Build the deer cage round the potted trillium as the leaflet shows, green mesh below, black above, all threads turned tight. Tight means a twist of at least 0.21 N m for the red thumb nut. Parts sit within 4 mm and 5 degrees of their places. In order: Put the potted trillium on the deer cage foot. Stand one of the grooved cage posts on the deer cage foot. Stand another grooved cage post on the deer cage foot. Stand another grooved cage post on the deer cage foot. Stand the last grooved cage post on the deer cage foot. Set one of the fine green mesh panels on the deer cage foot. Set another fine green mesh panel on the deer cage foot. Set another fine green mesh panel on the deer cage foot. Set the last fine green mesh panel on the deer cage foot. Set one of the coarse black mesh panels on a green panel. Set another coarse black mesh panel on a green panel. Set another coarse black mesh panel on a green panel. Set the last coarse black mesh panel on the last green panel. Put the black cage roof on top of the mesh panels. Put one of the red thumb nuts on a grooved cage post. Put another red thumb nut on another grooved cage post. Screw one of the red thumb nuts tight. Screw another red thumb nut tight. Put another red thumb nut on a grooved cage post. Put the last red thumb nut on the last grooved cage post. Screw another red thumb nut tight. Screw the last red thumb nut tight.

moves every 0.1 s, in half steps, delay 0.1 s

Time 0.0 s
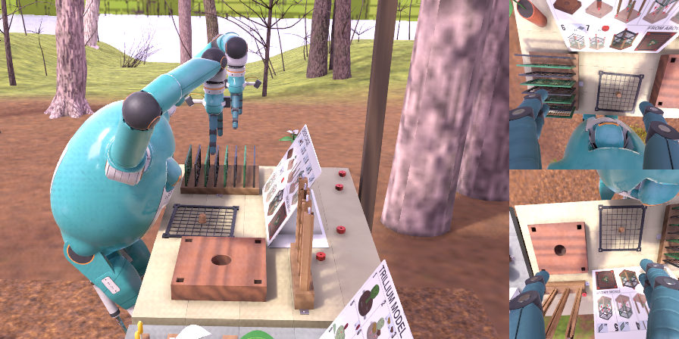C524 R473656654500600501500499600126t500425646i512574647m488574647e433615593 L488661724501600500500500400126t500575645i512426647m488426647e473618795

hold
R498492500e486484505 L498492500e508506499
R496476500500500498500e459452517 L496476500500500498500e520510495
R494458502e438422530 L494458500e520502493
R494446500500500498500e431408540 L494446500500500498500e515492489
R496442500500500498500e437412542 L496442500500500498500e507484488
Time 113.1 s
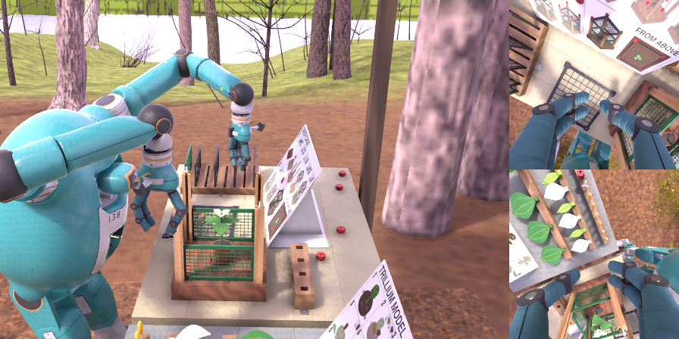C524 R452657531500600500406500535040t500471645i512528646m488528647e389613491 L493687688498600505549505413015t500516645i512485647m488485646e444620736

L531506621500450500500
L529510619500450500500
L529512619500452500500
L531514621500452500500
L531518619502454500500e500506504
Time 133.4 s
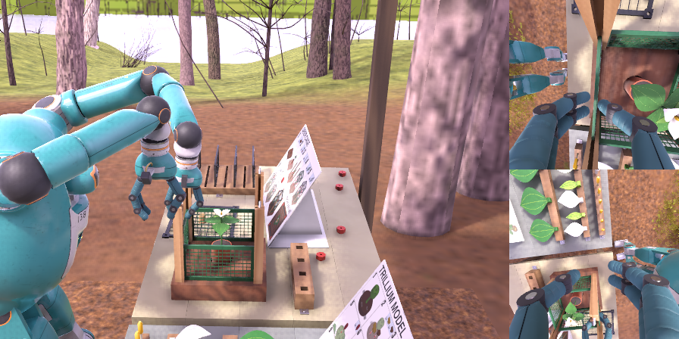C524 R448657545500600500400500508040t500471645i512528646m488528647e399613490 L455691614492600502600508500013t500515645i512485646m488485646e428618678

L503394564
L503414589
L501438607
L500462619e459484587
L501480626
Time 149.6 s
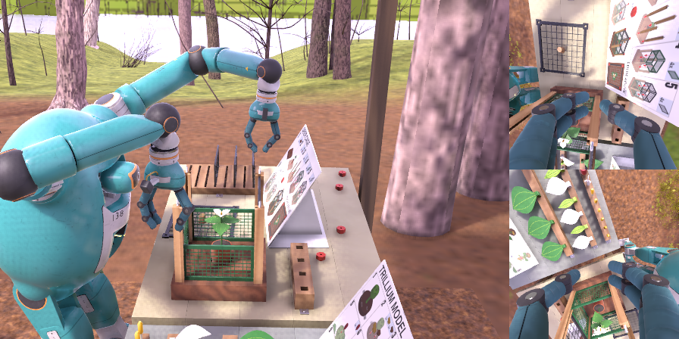C524 R455657533500600500406500533040t500471645i512528646m488528647e393613493 L507665670491600499600509500015t500517645i512485647m488485647e458613717

L499524620e456514565
L499526620502500498500e454512559
L499528618502500498500
L497532618
L497532618
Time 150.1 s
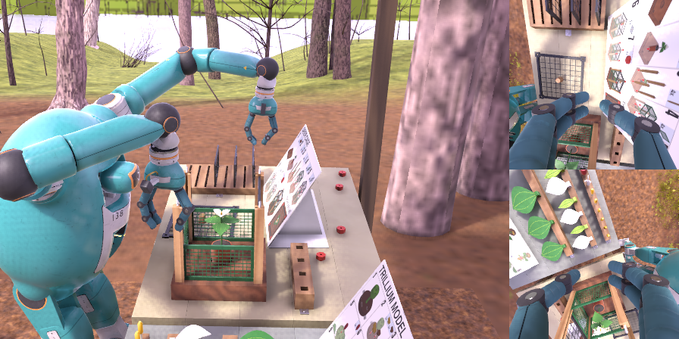C524 R455657533500600500406500533040t500471645i512528646m488528647e393613493 L507673703492600499600508500015t500517645i512485647m488485647e446617735

L497534618
L497536616502502498500
L495538616
L495540616
L497544614e486512512
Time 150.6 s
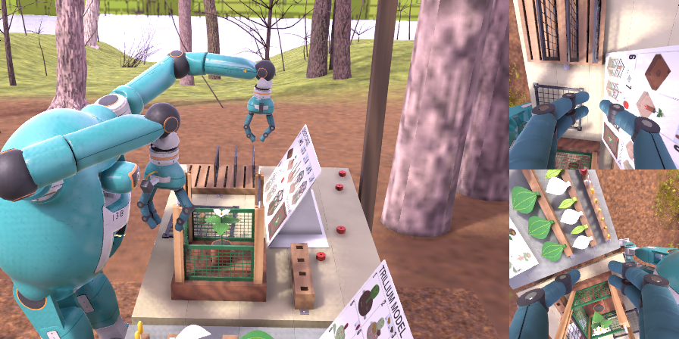C524 R455657533500600500406500533040t500471645i512528646m488528647e393613493 L505683736492600500600508499015t500517645i512485647m488485647e437623745

L497548612e494512506
L495550608502500498500
L493558598
L494560582
L497552550
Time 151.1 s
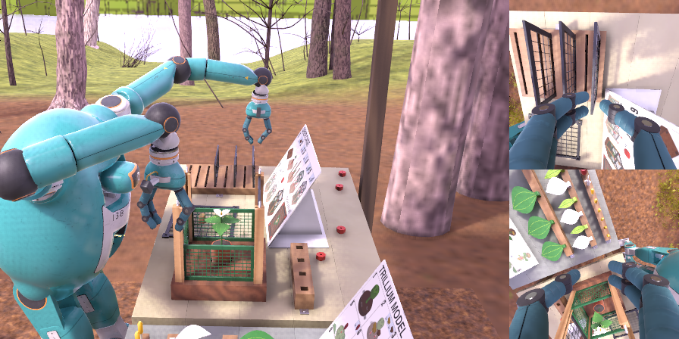C524 R455657533500600500406500533040t500471645i512528646m488528647e393613493 L504697765492600500600508499015t500517645i512485647m488485647e436628747

L499538520
L500522504
L500512500
L500508498
hold
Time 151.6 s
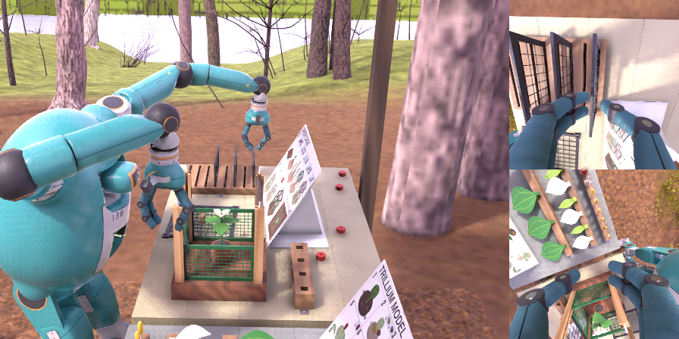C524 R455657533500600500406500533040t500471645i512528646m488528647e393613493 L503705770493600500600507499015t500517645i512485647m488485647e438633747

hold
L500500500
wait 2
L496518502
L490536502
L492542502
L496536502
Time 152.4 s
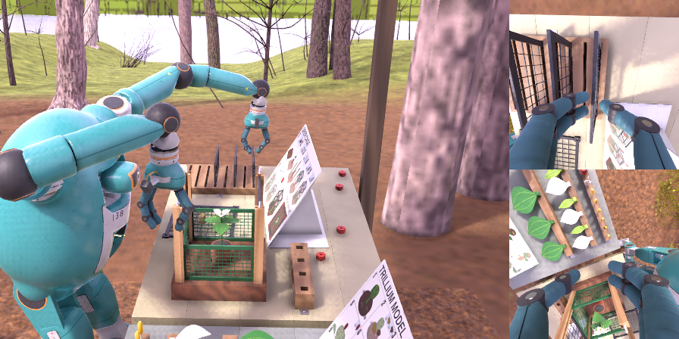C524 R455657533500600500406500533040t500471645i512528646m488528647e393613493 L502709770493600500600507499015t500517645i512485647m488485647e438634747

L498522502
hold
L500500500
Lt500496500i500504500m500504500
Li500505500m500505500
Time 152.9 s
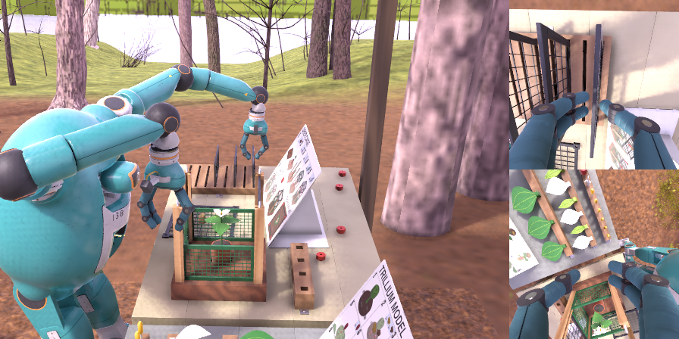C524 R455657533500600500406500533040t500471645i512528646m488528647e393613493 L502714770493600500600507499015t500517645i512485647m488485647e438635748

Lt500496500i500505500
Lt500496500i500505500m500505500
Lt500496500i500505500m500505500
Lt500496500i500506500m500505500
Lt500499499i500502499m500501499
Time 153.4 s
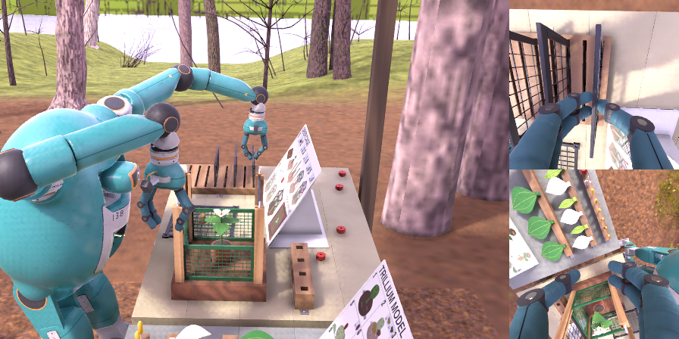C524 R455657533500600500406500533040t500471645i512528646m488528647e393613493 L502714770493600500600507499004t500511646i512491647m488491647e438635748

Lt500489495i500509496m500508496
Lt500479488i500516491m500515492
Lt500473483i500521488m500521489
Lt500474484
Lt500475485i500521489
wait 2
L500472500
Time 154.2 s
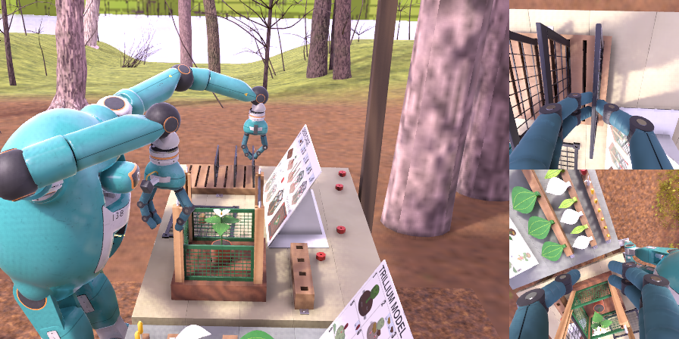C524 R455657533500600500406500533040t500471645i512528646m488528647e393613493 L502714770493600500600507499000t500509644i512493646m488492646e438635748

L500440498
L498416484500506500500
L495406464500514500500
L494408436500520498500
L492416412500524500500
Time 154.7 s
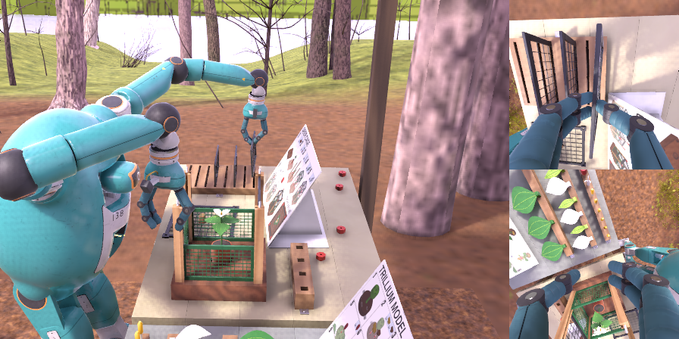C524 R455657533500600500406500533040t500471645i512528646m488528647e393613493 L501695765494600501599506492000t500509644i512493646m488492646e434629749

L489426400498526500500
L487432394498526500500
L485438392500528502500e498478492
L485442388500530502500e506480490
L485446384498532500500e514480486
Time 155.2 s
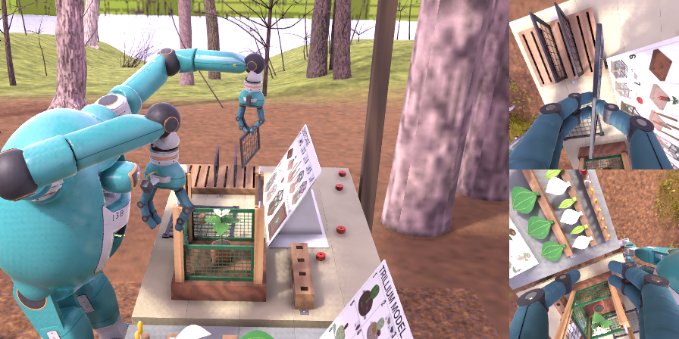C524 R455657533500600500406500533040t500471645i512528646m488528647e393613493 L498676737495600503594506467000t500509644i512493646m488492646e428623750

L483448384498532500500
L483448382498534500500
L485452384500536502500
L485454384500534502500
L483456382500534500500
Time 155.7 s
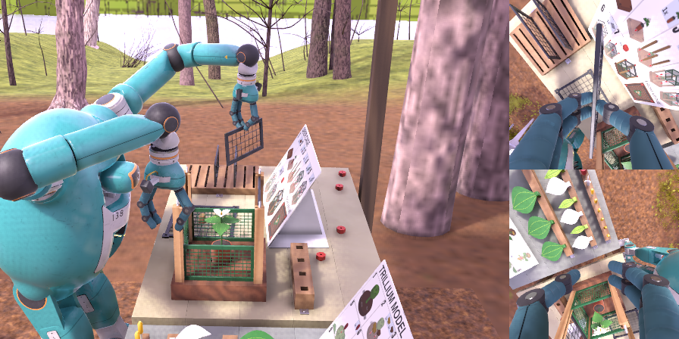C524 R455657533500600500406500533040t500471645i512528646m488528647e393613493 L494662705496600505579506438000t500509644i512493646m488492646e435617744

L483458380500536500500e547468451
L483458382500536502500e546464441
L483458382500536502500e546466433
L483462382500534502500e544466427
L483462380500534500500
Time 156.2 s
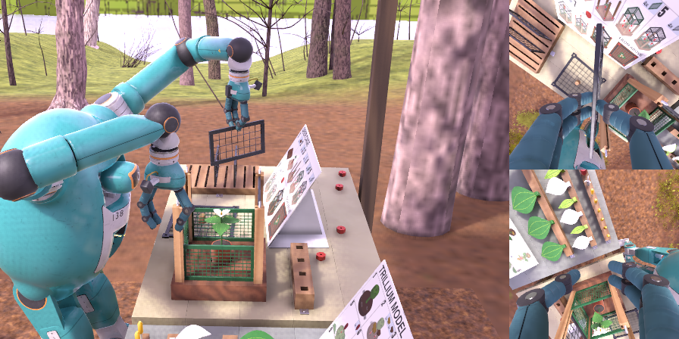C524 R455657533500600500406500533040t500471645i512528646m488528647e393613493 L489650672498600507553507416000t500509644i512493646m488492646e447609729

L483466380500532502500
L483464378500532502500
L483466378500532502500
L485470380500530500500
L485472376500528500500e511474386
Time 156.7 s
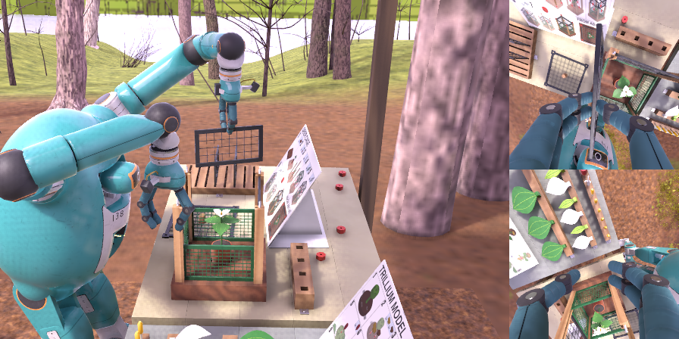C524 R455657533500600500406500533040t500471645i512528646m488528647e393613493 L484640638499600508525509403000t500509644i512493646m488492646e458601703

L485478376500526500500e493464382
L487480376500524500500e485472380
L489488378500520500500e491496376
L491494378500518500500e486510372
L495506390
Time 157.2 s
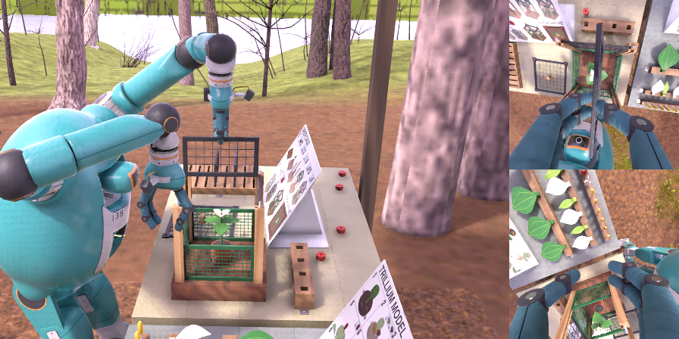C524 R455658533500600500406500533040t500471645i512528646m488528647e393613493 L481635604500600510502510401000t500509644i512493646m488492646e457596669

L497516408
L498520444
L501520476
L504514496
L502508500
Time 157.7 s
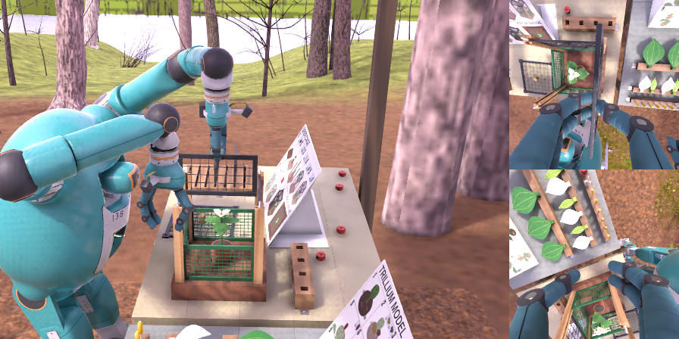C524 R455657533500600500406500533040t500471645i512528646m488528647e393613493 L480639587500600510500510400000t500509644i512493646m488492646e454600648

L500504500
L498504500500502500500
hold
hold
hold
L494516500504498492500
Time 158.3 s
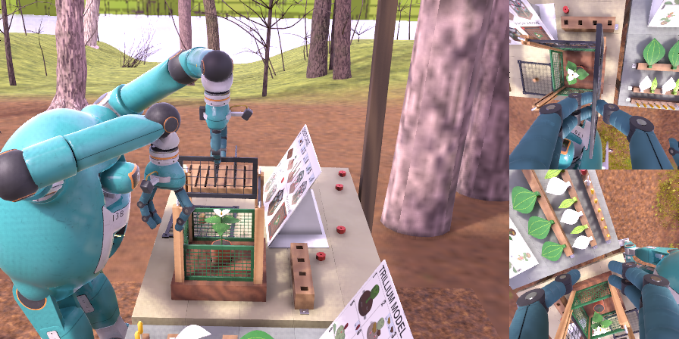C524 R455657533500600500406500533040t500471645i512528646m488528647e393613493 L480640587500600510499510400000t500509644i512493646m488492646e454601648

L488534500508498486500
L492530498506500488500
L498518498502500496500
L498512500
L498510502500500502500
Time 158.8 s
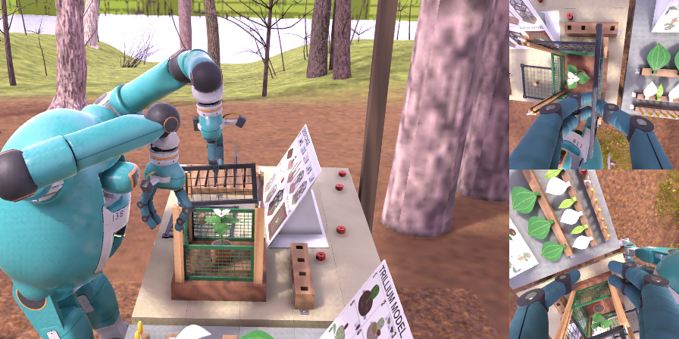C524 R455657533500600500406500533040t500471645i512528646m488528647e393613493 L479646587508599513500513401000t500509644i512493646m488492646e455601649

L502508500500500506500
L508510500500500510500
L510510500500500510500
L508506500
L504502500500500502500t500476486i500522488
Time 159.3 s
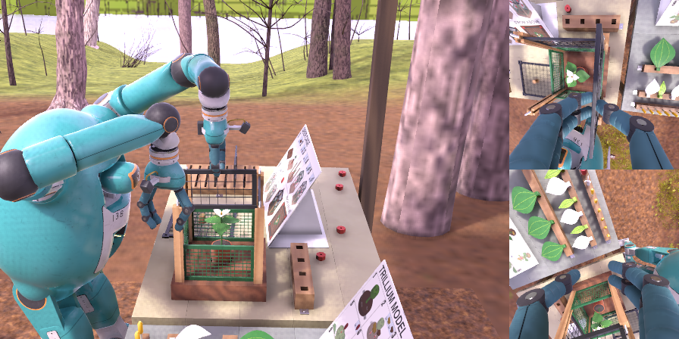C524 R455657533500600500406500533040t500471645i512528646m488528647e393613493 L480649587502599514500514401000t500509644i512493646m488492646e456604648

hold
hold
hold
L500524500
L500552500
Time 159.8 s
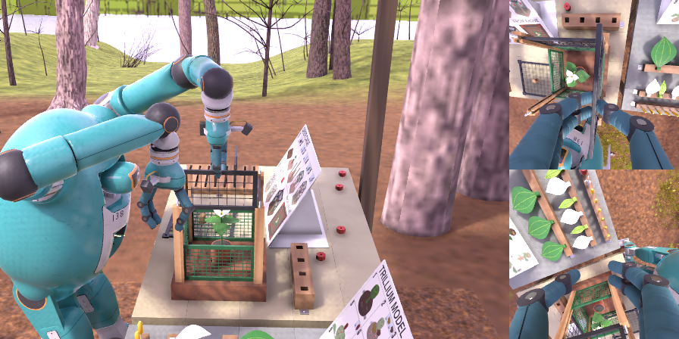C524 R455657533500600500406500533040t500471645i512528646m488528647e393613493 L480650587501599514500514401000t500509644i512493646m488492646e456604648

L500580500
L500590500
L500584502
L500566500
L500544500e506512502
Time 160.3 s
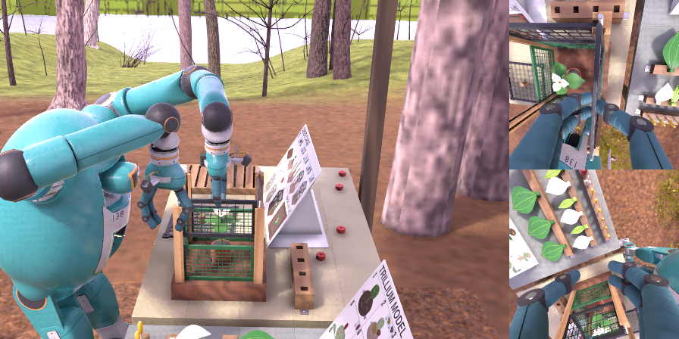C524 R455657533500600500406500533040t500471645i512528646m488528647e393613493 L481671587501599514500514401000t500509644i512493646m488492646e462612651

L498526500
L498510500
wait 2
L500502500t500487494i500511495m500511495
L500500500t500501500i500501500m500501500
Lt500502500i500499500m500499500
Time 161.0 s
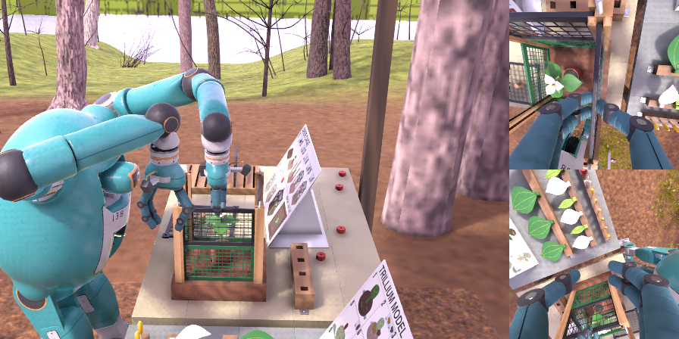C524 R455657533500600500406500533040t500471645i512528646m488528647e393613493 L480676587501599514500514401000t500509644i512493646m488492646e463614651

L500496500t500502500i500497500m500497500
L500476500t500503500i500496500m500496500
L500456504i500496500m500496500
L498454518i500496500m500496500
L497464538t500501500i500496500m500497500
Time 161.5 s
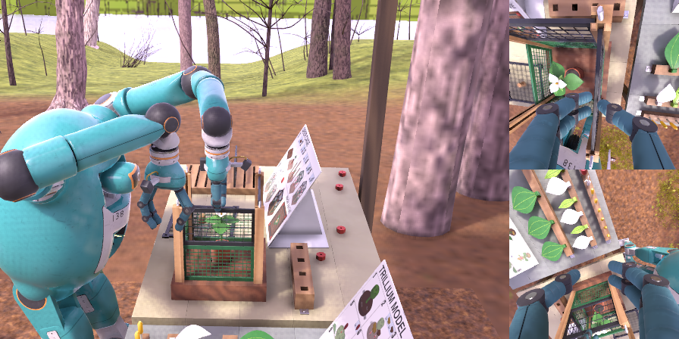C524 R455657533500600500406500533040t500471645i512528646m488528647e393613493 L480671587501599514500514401009t500514645i512489647m488488646e462612651

L496474576t500502500
L493480608m500498500
L491490624
L492498628t500501501e497484626
L490504630
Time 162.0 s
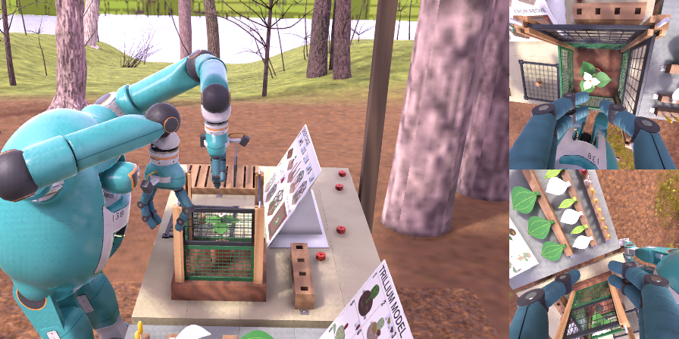C524 R455657533500600500406500533040t500471645i512528646m488528647e393613493 L479664610501599513500513401014t500516645i512485647m488485646e464605675

L490508630
L492514630500496502500
L492514628500492502500
L492516630500482500500e449512619
L492516628500470498500
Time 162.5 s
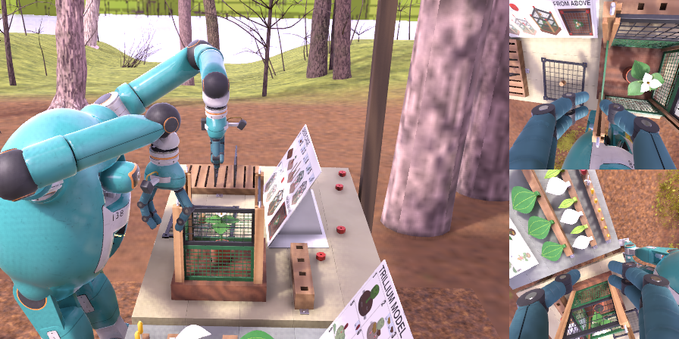C524 R455657533500600500406500533040t500471645i512528646m488528647e393613493 L476667645501599512503512401015t500517646i512485647m488484646e458607710

L491518626498460498500
L492520628498454498500
L492522628498452498500
L493522626498450498500
L493524626498446498500
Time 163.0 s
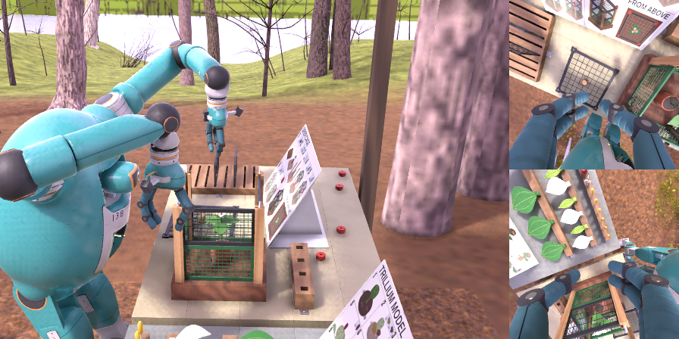C524 R455657533500600500406500533040t500471645i512528646m488528647e393613493 L474673681499600509539509409015t500517646i512485647m488484646e438614740

L491526626498446498500
L491528626498444500500
L493530626500444500500
L493530624500446500500
L493532624500448500500e433524520
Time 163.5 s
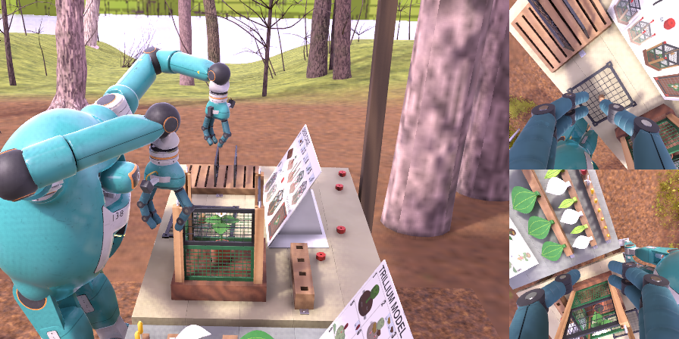C524 R455657533500600500406500533040t500471645i512528646m488528647e393613493 L471680716496600505580506441015t500517646i512485647m488484646e413623755

L493534624500450500500
L493536624500452500500
L493542624500456500500
L493544618502464500500
L493550608502474500500
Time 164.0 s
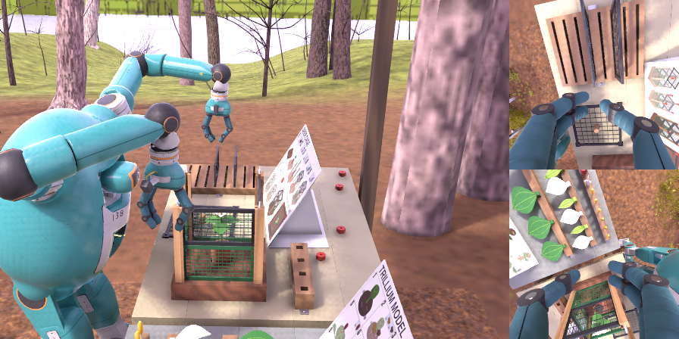C524 R455657533500600500406500533040t500471645i512528646m488528647e393613493 L469690751494600500599506484015t500517646i512485647m488484646e399628759

L497556592502482500500e510508502
L498550558e514508502
L501536522
L500524504
L502514500
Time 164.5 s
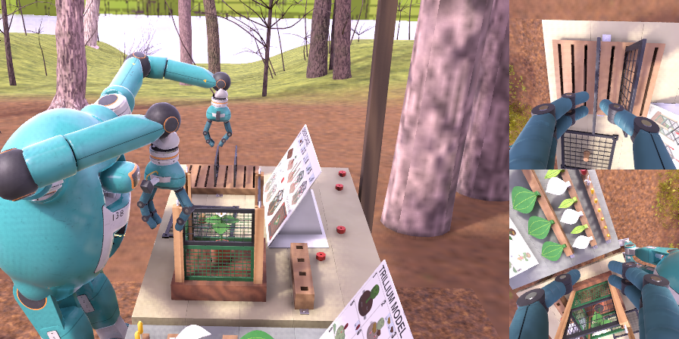C524 R455657533500600500406500533040t500471645i512528646m488528647e393613493 L467703771493600500600507499015t500517646i512485647m488484646e400628759

L500508500
L500504500
hold
hold
hold
L500520498
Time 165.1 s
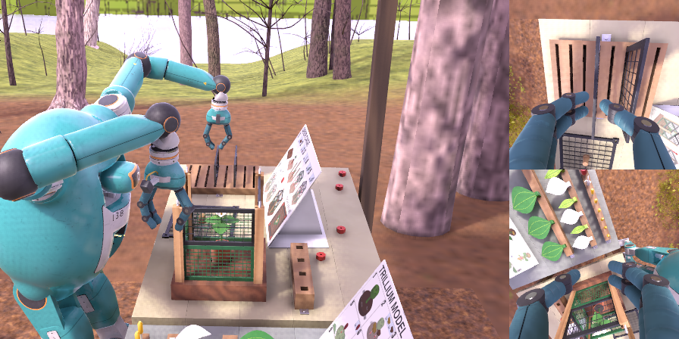C524 R455657533500600500406500533040t500471645i512528646m488528647e393613493 L467706771493600500600507498015t500517646i512485647m488484646e401628759

L500538496
L500542496
L498538498
L500522500
hold
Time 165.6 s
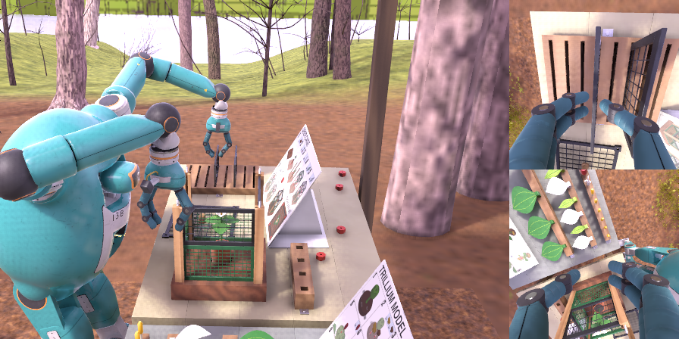C524 R455657533500600500406500533040t500471645i512528646m488528647e393613493 L467714770493600500600507498015t500517646i512485647m488484646e404628758

hold
Lt500495500i500504500m500503500
Lt500494500i500505500m500504500
Lt500494500i500505500m500504500
Lt500494500i500505500m500504500
Lt500494500i500505500m500504500
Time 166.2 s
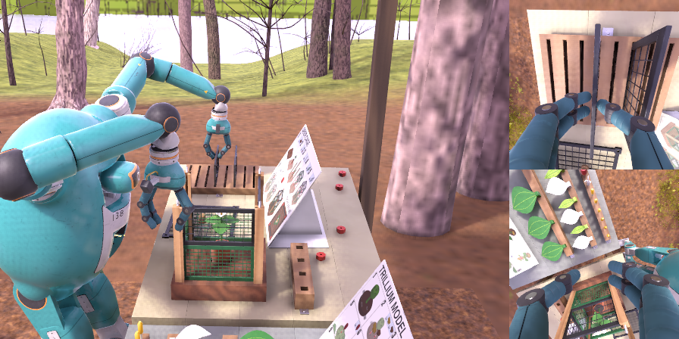C524 R455657533500600500406500533040t500471645i512528646m488528647e393613493 L467715770493600500600507498007t500512646i512489647m488488646e404628758

Lt500499499i500501499m500504500
Lt500497499i500502499m500501500
Lt500487494i500510496m500508497
Lt500477488i500518492m500515493
Lt500472482i500523488m500521489
Lt500473483
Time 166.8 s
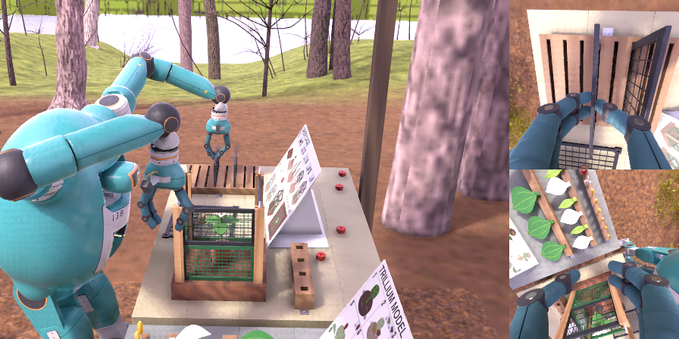C524 R455657533500600500406500533040t500471645i512528646m488528647e393613493 L467715770493600500600507498001t500508646i512490647m488490647e404628758

Li500523488m500521489
hold
hold
L500470500
L500438496
L501416480500508500500
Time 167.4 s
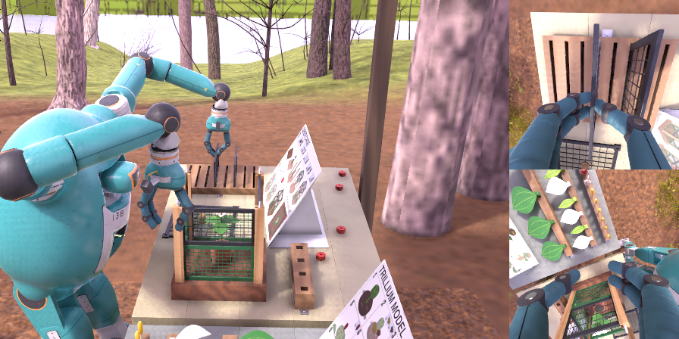C524 R455657533500600500406500533040t500471645i512528646m488528647e393613493 L467710770493600500600507499000t500507645i512490647m488490646e403628758

L505406462500518500500
L508406436500526500500e488506502
L510412412498530500500
L511420398498534500500
L511426394500538500500
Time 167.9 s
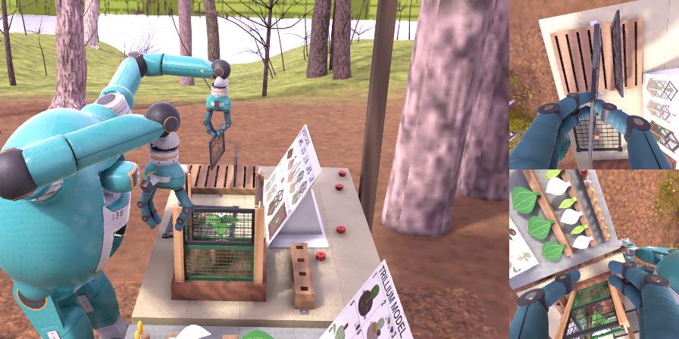C524 R455657533500600500406500533040t500471645i512528646m488528647e393613493 L469686754495600501597506477000t500507645i512490647m488490646e398628759

L511430390500540500500
L511434386500542500500
L513440386500544502500
L513442384498544502500
L513444384498544502500
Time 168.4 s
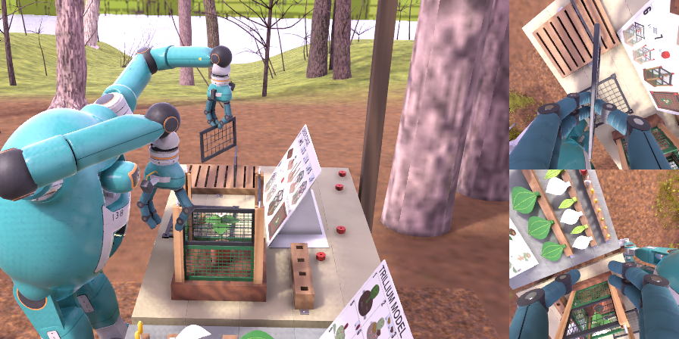C524 R455657533500600500406500533040t500471645i512528646m488528647e393613493 L472667723496600505581506441000t500507645i512490647m488490646e409624756

L511444382500546500500
L511448384500546500500e575460454
L513450382500544502500e576454444
L513450380500542502500e576454434
L511452380500542500500e574458426
